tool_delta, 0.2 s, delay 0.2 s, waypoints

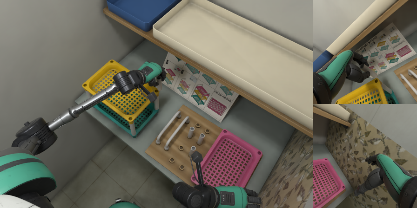R 241 771 117, 34 94 9, 94 -33 -11, 96, tips 15 -12 123, 21 106 124, 4 106 125, -13 107 122, -28 104 102. L 8 788 566, 22 94 26, -60 34 -72, 14, tips 15 -32 124, 24 -60 125, 6 -60 125, -10 -43 56, -22 -42 51. Camera 1094, 0 87 50, 100 0 0

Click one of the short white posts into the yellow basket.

R500501499501500500500t500500500i500500500m500500500r500500500 L485497514500500501486t501482494i499507498m499507497r500500500l500500500
